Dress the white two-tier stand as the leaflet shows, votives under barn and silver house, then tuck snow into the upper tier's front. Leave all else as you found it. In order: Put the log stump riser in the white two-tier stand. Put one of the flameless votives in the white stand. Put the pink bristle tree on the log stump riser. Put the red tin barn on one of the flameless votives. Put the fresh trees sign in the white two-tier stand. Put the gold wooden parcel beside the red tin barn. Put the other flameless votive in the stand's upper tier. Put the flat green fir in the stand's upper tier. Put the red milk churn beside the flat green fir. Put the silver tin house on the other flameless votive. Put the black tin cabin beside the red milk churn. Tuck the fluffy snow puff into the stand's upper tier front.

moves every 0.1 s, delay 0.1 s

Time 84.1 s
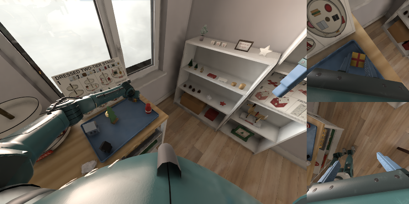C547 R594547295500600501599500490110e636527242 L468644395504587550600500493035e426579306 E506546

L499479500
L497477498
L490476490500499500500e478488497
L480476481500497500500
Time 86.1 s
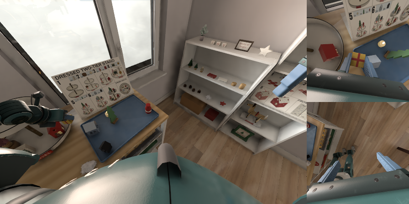C547 R594547295500600501599500490110e636527242 L392615324493586550599500514035e371533237 E506546

L459520452499474500500
L463523455500471500500
L470522463500472500500
L478518471500476500500
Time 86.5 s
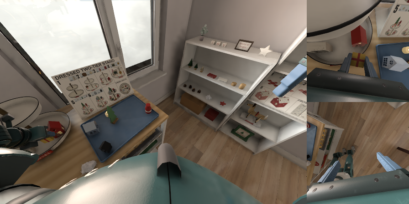C547 R594547295500600501599500490110e636527242 L375624304475587544587500550035e373527226 E506546

L486513481499483500500
L492508489499489500500
L497504495
hold
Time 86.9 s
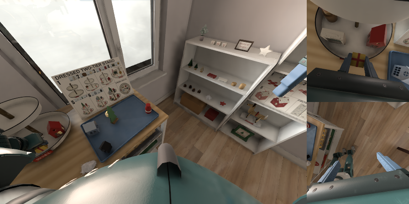C547 R594547295500600501599500490110e636527242 L370629297466587536573500568035e373529224 E506546

hold
L494501504
L489504509e498507505
L485508512
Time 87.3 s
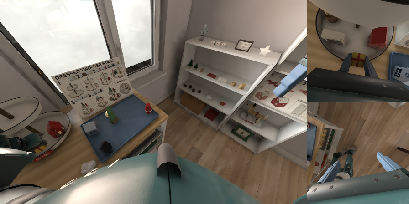C547 R594547295500600501599500490110e636527242 L368629298466587536573500568035e373530225 E506546

L484512513
L489517508
L495520503
L499517501
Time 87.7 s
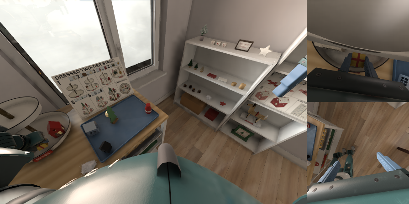C547 R594547295500600501599500490110e636527241 L363636302466587536573500568035e372534230 E506546

L500514500
L500510500
L500506500501500500514
L500503500
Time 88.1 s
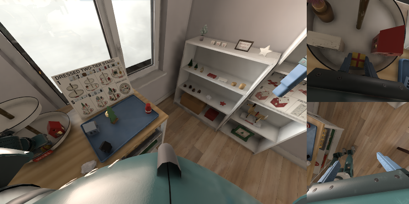C547 R594547295500600501599500490110e636527242 L363641303466587537573500568036e371537234 E506546

hold
hold
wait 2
L503493497499499500500
L506485494
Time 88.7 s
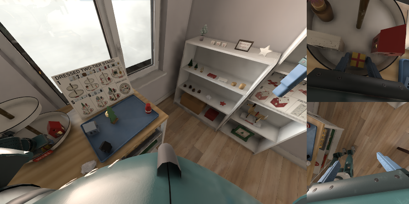C547 R594547295500600501599500490110e636527242 L363642303466586537573499568049e371537234 E506546

L509477491
L511474490500500500508
L515477498499499500500
L521483509498499499500
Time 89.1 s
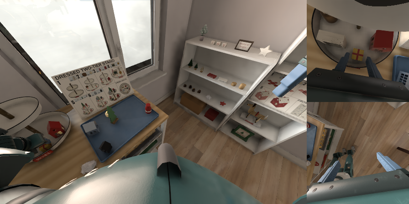C547 R594547295500600501599500490110e636527242 L366633299466587536573500569055e372532227 E506546

L530489525497497497500
L538493538496496496500
L544496546496496496500
L544498548497497497500
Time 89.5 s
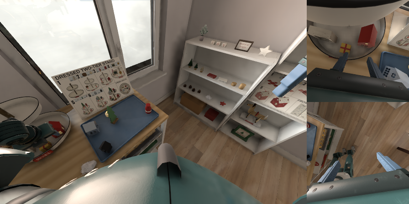C547 R594547295500600501599500490110e636527242 L379627308468589531570500572057e371536235 E506546

L544500549498497497500
L544501550498497497500
L545502550497496496500
L545503548496494495500e523522560
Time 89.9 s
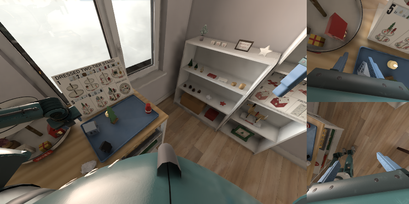C547 R594547295500600501599500490110e636527242 L398627329471592526566500575057e372549258 E506546

L545504546495492494500e528518557
L543504544494491492500e533515554
L538505536494492492500
L531503529496493493500
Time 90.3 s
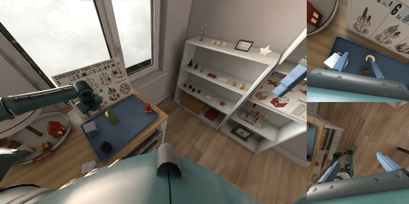C547 R594547295500600501599500490110e636527242 L417628349477596515558501582057e384558283 E506546

L521502519498494494500
L512501512499496496500
L506500506
L502500502
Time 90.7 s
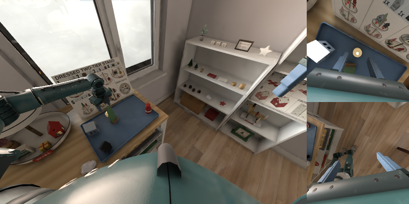C547 R594547295500600501599500490110e636527242 L427629358484598508550501586057e393561293 E506546

L500500500500500500500
hold
L500501500
L500507498
L499515497
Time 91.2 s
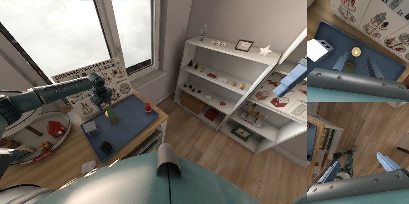C547 R594547295500600501599500490110e636527242 L428629359485598508550501586057e394561293 E506546

L497525497500501499500
L496532498
L496530499
L497524501
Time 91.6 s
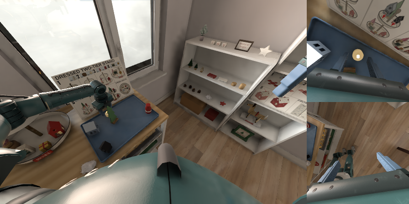C547 R594547295500600501599500490110e636527242 L427641357486599508551500586057e394565293 E506546

L498516501
L499510501501500500469
L498504501
L499501500500500500500
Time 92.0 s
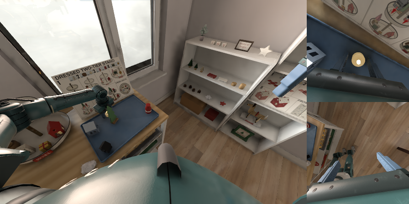C547 R594547295500600501599500490110e636527242 L426647358486599509551500586052e396568293 E506546

hold
hold
hold
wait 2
L501492500
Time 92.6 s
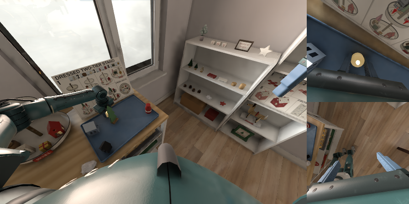C547 R594547295500600501599500490110e636527242 L426647358486599509551500586035e396568293 E506546

L500483500e496490500
L499476500500501500500
L496474497500503500500
L488468492500510500500
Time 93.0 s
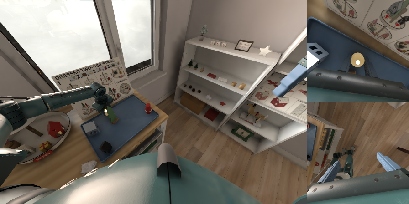C547 R594547295500600501599500490110e636527242 L426641358486599509551500586035e394565292 E506546

L478463485500518501500
L468458479500524501500
L462456473499528500500
L460456470499527500500
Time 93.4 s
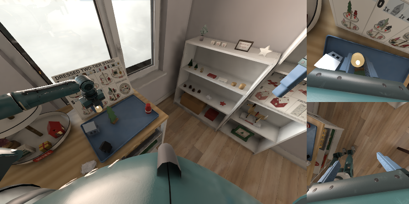C547 R594547295500600501599500490110e636527241 L417625352487598513570500571035e384557283 E506546

L459457468500524500500
L458459466500520500500
L458462464499518501500
L458463463499516501500
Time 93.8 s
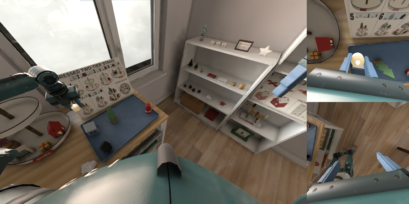C547 R594547295500600501599500490110e636527242 L399607338493598516591499542035e373547260 E506546

L456465463499515500500
L453468464499515500500e498492451
L449473465500515501500
L445480469500517501500
